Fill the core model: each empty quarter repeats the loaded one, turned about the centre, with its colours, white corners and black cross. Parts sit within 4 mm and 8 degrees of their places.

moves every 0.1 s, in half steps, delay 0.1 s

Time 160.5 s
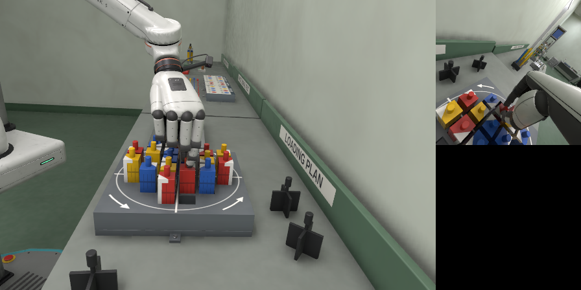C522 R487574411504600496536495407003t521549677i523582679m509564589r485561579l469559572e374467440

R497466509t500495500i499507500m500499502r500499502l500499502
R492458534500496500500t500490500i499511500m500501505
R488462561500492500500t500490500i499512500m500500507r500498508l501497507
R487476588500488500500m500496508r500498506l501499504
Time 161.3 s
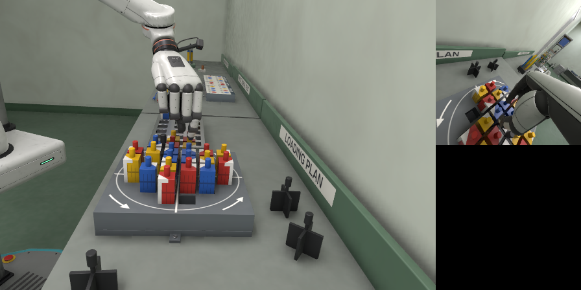C522 R483565439505600496548494412021t521537677i521597679m509561603r486558589l469555583e367465444

R482498607502484500500m499500502r500500503l501500501
R482500607502482502500r500500503
R484500608502482502500
R484500606502482502500r500499502
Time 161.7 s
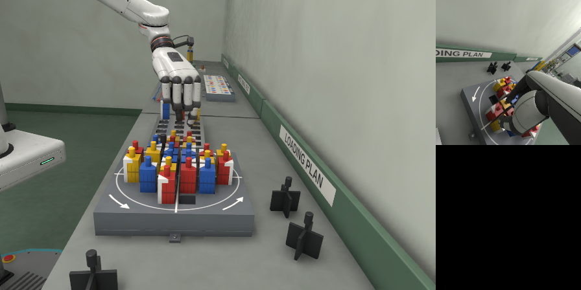C522 R480565463505600496559493420021t521536677i522597679m509561605r486558593l470555584e366465449

R484500606502482502500
R484500604502482500500
R482500609502482500500
R482498607502482502500
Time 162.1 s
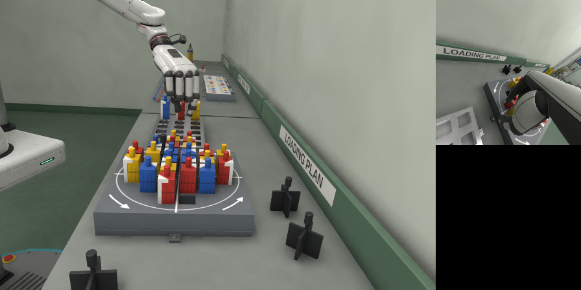C522 R477565487506600496569493428021t521536677i522597679m509561605r486557594l470555584e367466455

R484498608502482502500
R486500606502484500500
R484500606502484500500
R484498606502482502500
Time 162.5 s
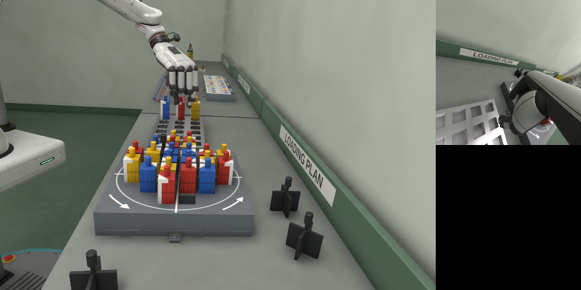C522 R474565511506600496577493437021t521536677i522597679m509561605r486557594l470555584e369468463

R484498606502482502500
R484500604502482500500
R484500604502482500500i500499500
R484498608502482500500
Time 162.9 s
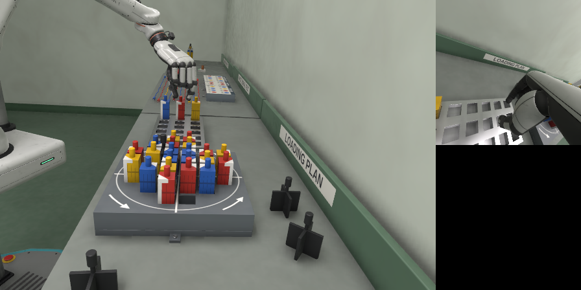C522 R470565535506600497585493448021t521536677i522597679m509561605r486557594l470555584e371473472

R486498608502482500500
R486500606502482500500
R486502604502482500500
R485506592504486499500
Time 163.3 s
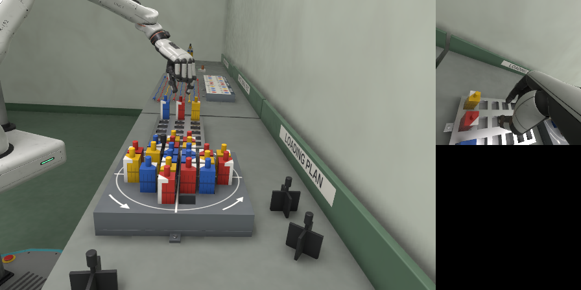C522 R467565559506600497591493460021t521536677i522597679m508561605r486557594l470555584e374480484

R489512577504490499500
R495518552i500500499m499500500
R497522529502498500500
R498514511502498500500
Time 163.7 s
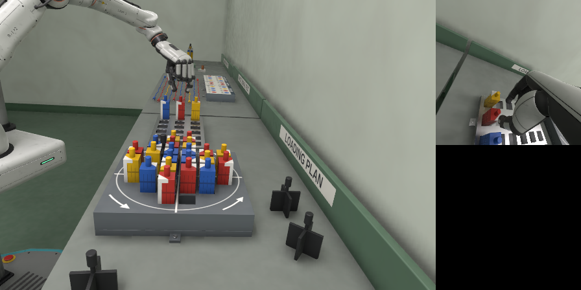C522 R465569574506600498593493465021t521536677i522596678m508561605r486557594l470555584e375488494

R500502502i501500500
hold
hold
hold
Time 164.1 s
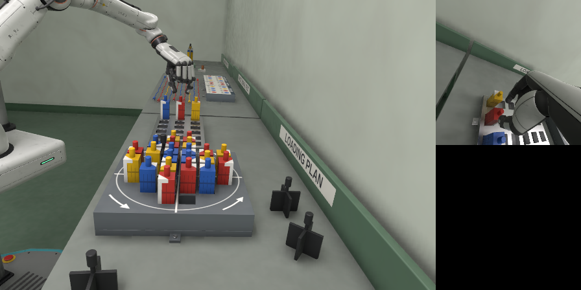C522 R465570575507600498594493466021t521536677i523596678m508561605r486557594l470555584e376489495

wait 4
R499506496t500506500i499498500
R499512496
R499516496t500506500i499497500
R500514498t500505500i500497500
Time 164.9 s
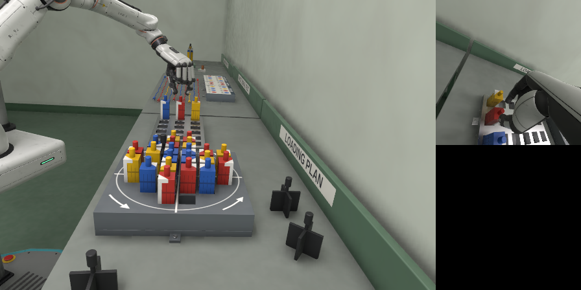C522 R465571575507600498594493466017t521540677i523595678m508561605r486557594l470555584e376489495

R500516498t500505500i500497500
R500516498t500505500i500496500
R500512498t500505500
R498506498t500505500i501496500
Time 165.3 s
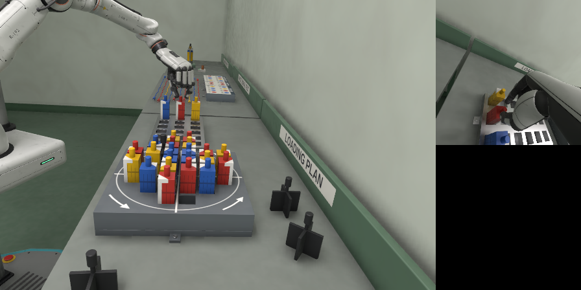C522 R466575574506600498594493466008t522547677i523592678m508561605r486557594l470555584e376490495

R498502498t500505500i501496500m499501501
R500500498t500505500i501496500
Rt499505500i500496500
Rt499505500i500496500
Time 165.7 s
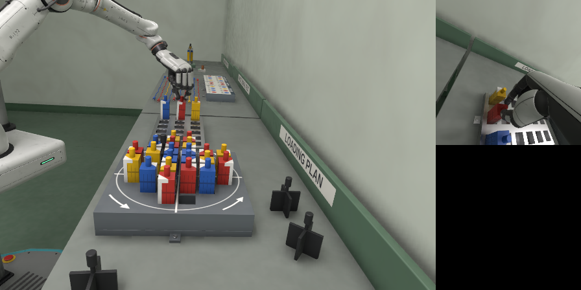C522 R466577575507600498594493466000t522553677i524587678m507562606r486557594l470555584e376490496

Rt500503499i499497499m500500499
Rt501509496i500491497m501500496r500501497l500501498
R498496498t502515494i501486495m501500495r500500496l501500496
R498484498t502516494i502485495m501500495r500500496l501501496
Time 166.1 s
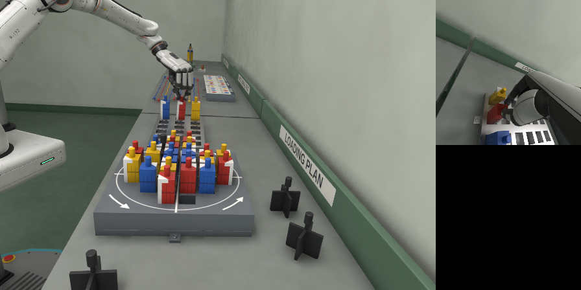C522 R466577574507600498594493466000t521555677i524585678m507562604r486557593l470555584e376490496

R500466498t502516495m500500496r500500496l501501496
R500446498m500500496r500500496l501501496
R499430496i500485495m501500496r500501496
R499416482500496500500m501500496r500501496l500501497
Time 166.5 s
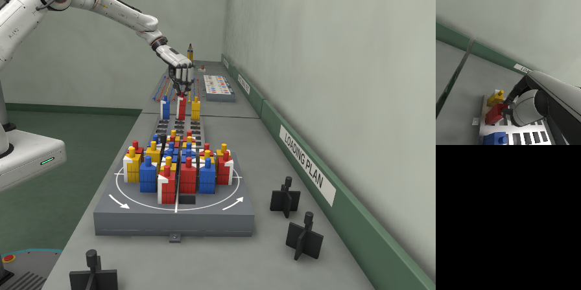C522 R466570574507600499594493466000t521556676i524585678m508563598r486557587l470557578e376489494

R498410466500490500500m501500496r500501496l500501497
R498412443500482500500m500500496r500501496l500501497
R500424427500476500500m500500496l500501497
R499436413500474500500m500501496r499502498
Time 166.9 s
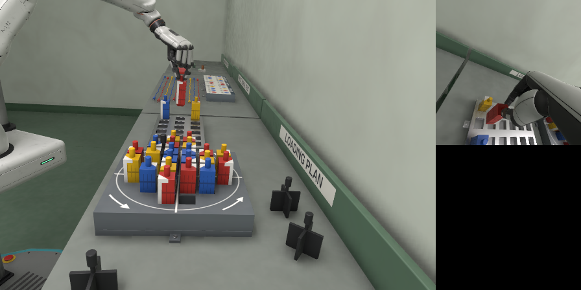C522 R465552568507600499596493473000t521556677i522585678m509563593r486558582l470558574e372480485

R498446405500472500500
R497454401500470500500
R499460401500470500500r500502499l500501500
R498466397500472500500
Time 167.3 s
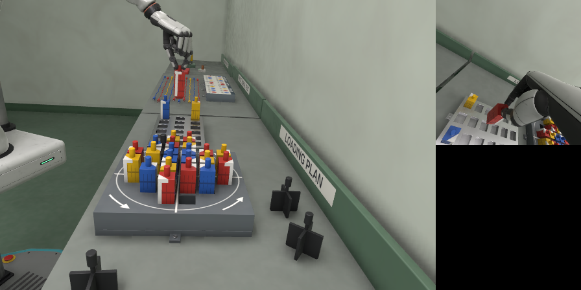C522 R465540548507600501600493495000t521556677i522585678m509564589r486559580l469559572e362467464

R498472397500472502500
R498476397500470502500
R498480395500470500500
R498484395500472500500
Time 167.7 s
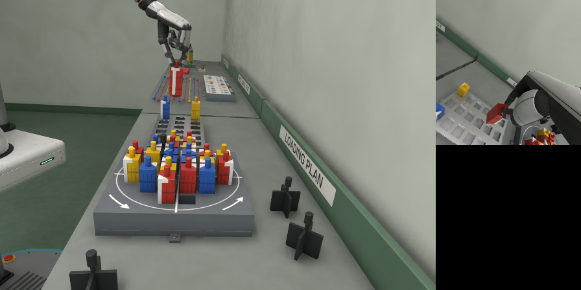C522 R465534526506600502598493518000t521556677i522585678m509564589r486561580l469560572e351462446

R498488397500474500500
R499492401500474500500
R498496405500474500500
R498498407500474500500
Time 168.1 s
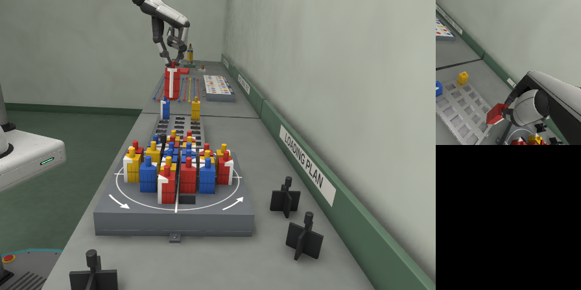C522 R464532503506600504592493538000t521556677i522585678m509564589r486561580l469560572e339461437

R498498407500474502500
R498498405498472502500
R499498403498472500500
R499498401500472500500t501516494
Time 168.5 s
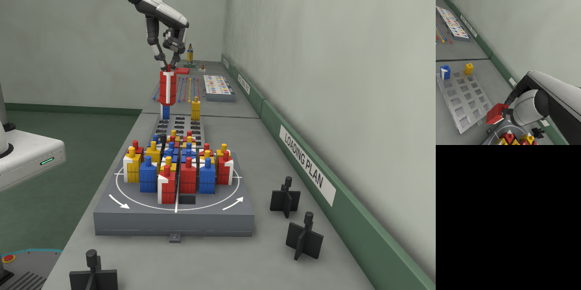C522 R464532483505600505583493556000t521556677i522585678m509564589r486561580l469560572e335461438

R498498397500470502500
R498498395498470502500
R500500394498470502500
R500500392498468502500
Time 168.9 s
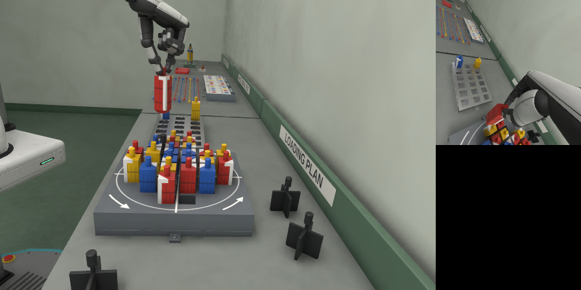C522 R464532463505600507570491571000t520556676i522585678m509564589r486561580l469560572e339461439

R500500394498468502500
R498502393499470504500
R498510397497472505500
R500522407497472505500
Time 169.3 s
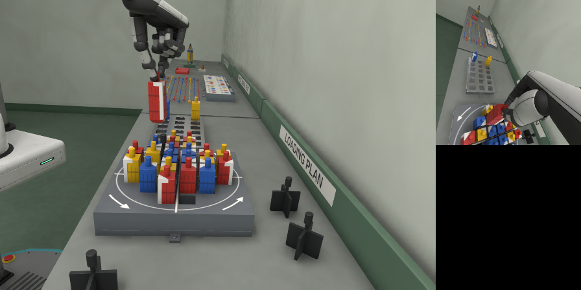C522 R464532437504600508550491586000t520556676i522585678m509564589r486561580l469560572e352461435

R498542431499478504500
R497556458499486504500
R497550482
R497532496
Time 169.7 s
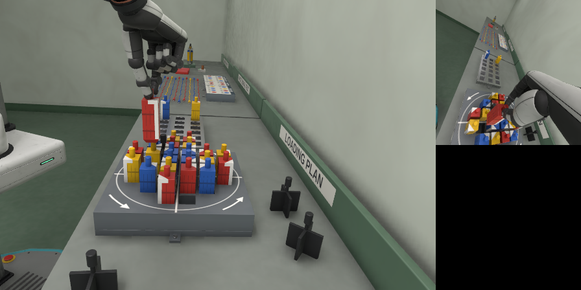C522 R464538422503600509537491593000t520556676i522585678m509564589r486561580l469560572e363464429

R498514500498498500500
hold
hold
hold
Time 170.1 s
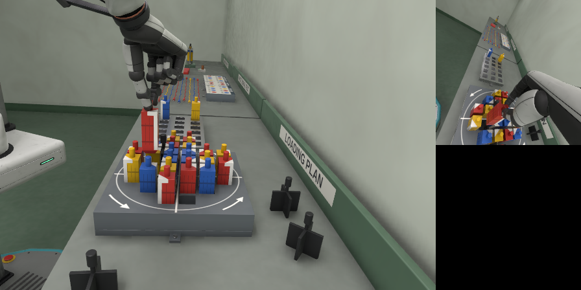C522 R464545421501600508535492594000t520556676i522585678m509564589r486561580l469560572e365465428

hold
R496498501
hold
R496498501
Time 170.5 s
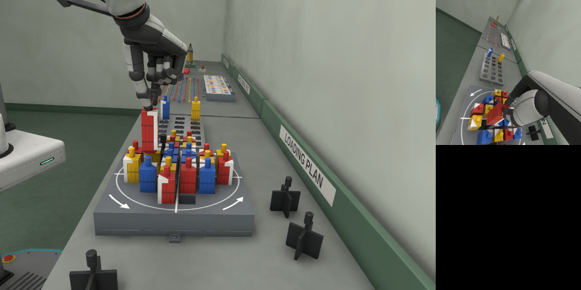C522 R464544421501600507535493594000t520556676i522585678m509564589r486561580l469560572e365464428

hold
hold
R502510498502504502500
R505526495505506505500
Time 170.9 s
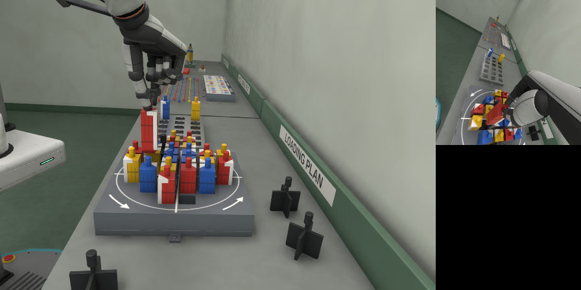C522 R463545421501600507535493594000t520556676i522585678m509564589r486561580l469560572e365464428

R503544495
R500554498
R496558501
R496554499
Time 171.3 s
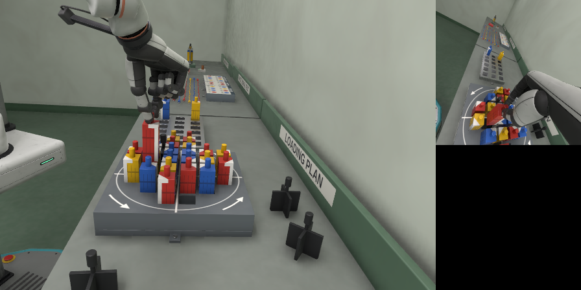C522 R464554421499600510537491592000t520556676i522585678m509564589r486561580l469560572e368466426

R498544498
R498532498
R498526500
R498524500
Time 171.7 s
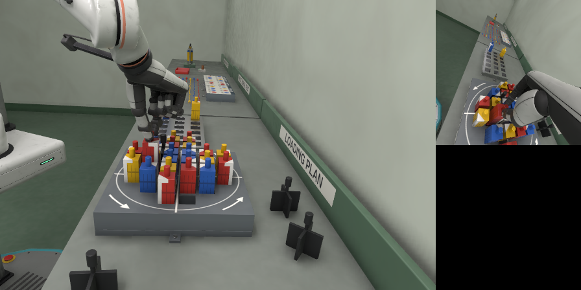C522 R464564420499600510537491592000t520556676i522585678m509564589r486561580l469560572e371467425

R496530501
R496534501
R498532500
R498522498
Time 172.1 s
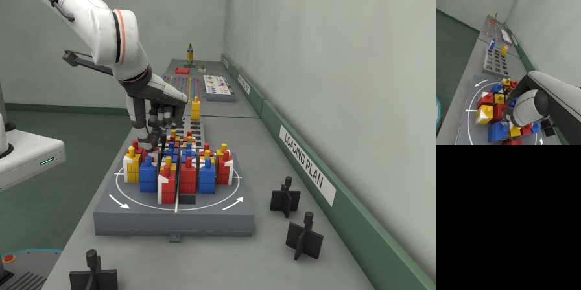C522 R464570421499600510537491592000t519556676i522585678m509564589r486561580l469560572e373468424

R498512500
R498502500
hold
hold
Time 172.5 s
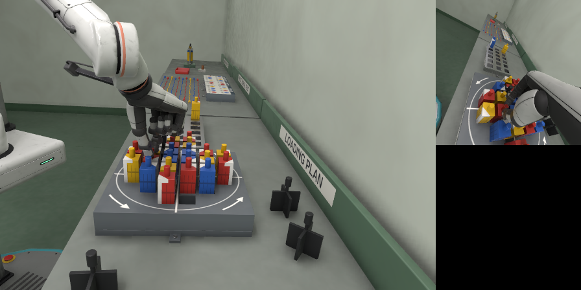C522 R464575421499600510537491592000t520556676i522585678m509564589r486561580l469560572e374468423

Rt501511496i502488496
R498496500t501504499i501496499
Rt500499500i500501500
R498492500
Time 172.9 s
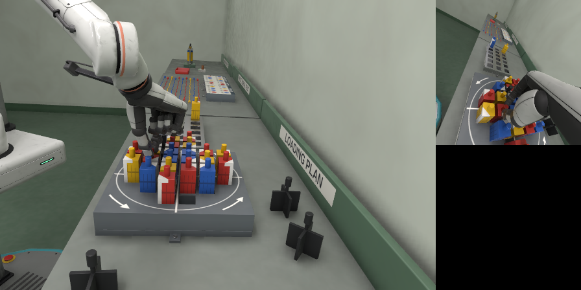C522 R464575421499600510537491592000t519555676i522585678m509564589r486561580l469560572e374468423

R498480500t500499500i499502500
R499468506t500498500i499502500
R501460530500502500500t500493500i499506500m500499502r500499502l500499502
R504460558t501485500i499511500m500500503r500500505l500500504
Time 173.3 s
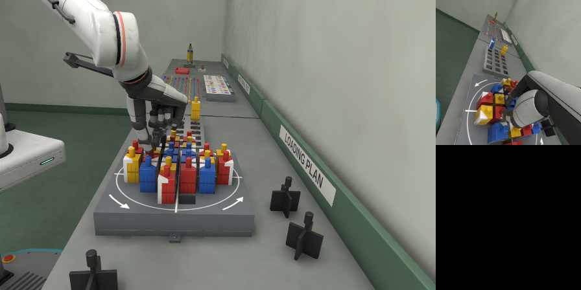C522 R464570422499600510537491592002t519552676i522588678m509564589r486561580l469560572e373468424

R504476583500502500500t502486500m500499509r500499506l500498505
R507492598500504500500i500504500m500499506r500495506l501497508
R508498604500504498500i500499500m500497507r500496506
R508498604502506498500m499498506r500499507l501498504
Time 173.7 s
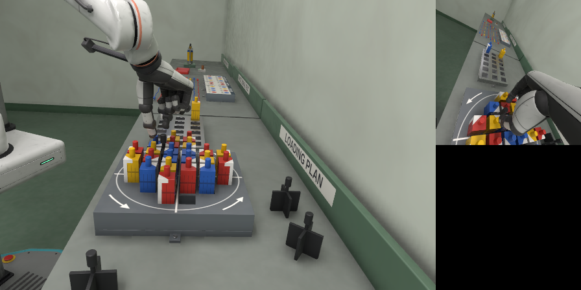C522 R467566441499600509540492592021t521538676i521598678m510562597r486557588l469556580e368465430

R508498602502506498500l501500502
R508498604502504498500i500499500m500500503l501500502
R509498602502504498500m500501502
R509498602502506498500m500501502
